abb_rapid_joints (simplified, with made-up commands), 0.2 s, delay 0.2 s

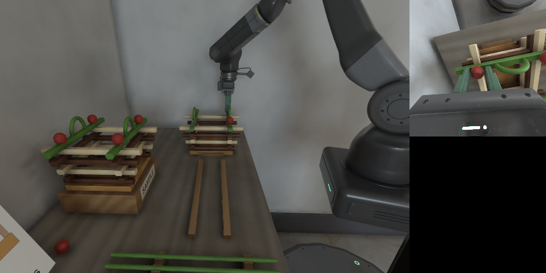R joints 22 44 80 0 56 149, 534 -258 147, 0 0 -100, -16 99 0, 32. Torso joints 428. Base. Camera 331 597 397, 31 -86 -40, -94 -34 -1
MoveAbsJ [21.5,43.8,79.9,-0.2,56.2,149.3], v10, fine, tool0;
g_MoveTo 32.4;
Set_torso [427.8];
Set_base [0.0,0.0,0.0];

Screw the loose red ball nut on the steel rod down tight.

MoveAbsJ [21.6,43.8,79.9,-0.2,56.2,97.5], v10, fine, tool0;
